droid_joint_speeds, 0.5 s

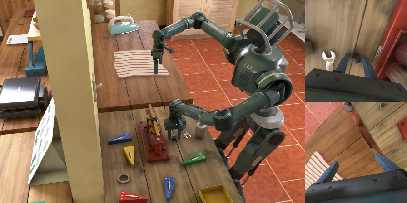R joints 119 52 -121 87 -72 84 -127, 505 -335 220, 0 0 -100, 41 91 0, 110. L joints 79 23 -99 82 81 -76 -29, 495 92 17, 1 1 -100, 100 0 1, 42. Torso joints 408. Base. Camera 875 1459 1269, -15 -80 -58, -98 18 1

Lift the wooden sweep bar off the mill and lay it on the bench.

[0.00, 0.00, 0.00, 0.00, 0.00, 0.01, 0.00, 0.00, 0.30, 0.04, 0.18, 0.08, 0.24, -0.33, -0.02, 0.56, -0.003, 0.000, 0.000, 0.000]
